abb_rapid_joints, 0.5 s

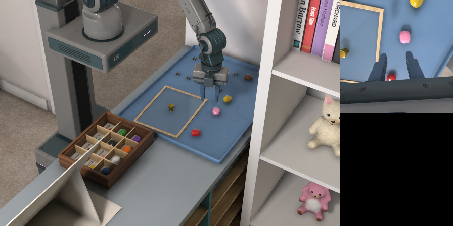R joints 7 41 -6 94 6 45 54, 602 -111 87, 1 0 -100, 94 34 1, 34. Torso joints 493. Base. Camera 1302 -1418 1291, -42 63 -65, 84 55 0
MoveAbsJ [7.4,40.5,-6.0,94.0,5.8,45.3,54.2], vmax, fine, tool0;
g_MoveTo 34.5;
Set_torso [492.9];
Set_base [0.0,0.0,0.0];

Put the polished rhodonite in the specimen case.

MoveAbsJ [4.9,42.9,-5.8,91.9,6.0,44.8,56.5], vmax, fine, tool0;
